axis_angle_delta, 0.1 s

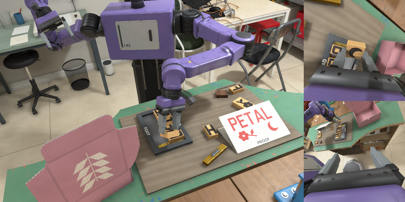R 294 -298 319, 50 55 -67, 58 -79 -22, 94. L 580 181 96, 36 -9 -93, 59 -75 30, 49. Base. Camera 1216 276 738, -77 -17 -62, -15 98 -10

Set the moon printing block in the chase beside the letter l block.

right position: 0.0 0.0 0.0
left position: -2.2 -1.8 0.1; rotation: 0.48 0.00 -0.88 21.1; gripper: 4.0
base: 0.0 0.0 0.0
